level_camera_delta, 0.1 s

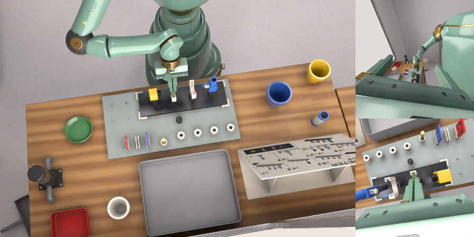R -9 1219 495, 6 92 -39, -99 0 -13, 3. L 314 845 693, -95 7 -30, -25 42 87, 110. Base. Camera 1367, 1 96 30, 100 -1 0

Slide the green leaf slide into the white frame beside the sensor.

R500503500500500500498 L500500500 B500500500
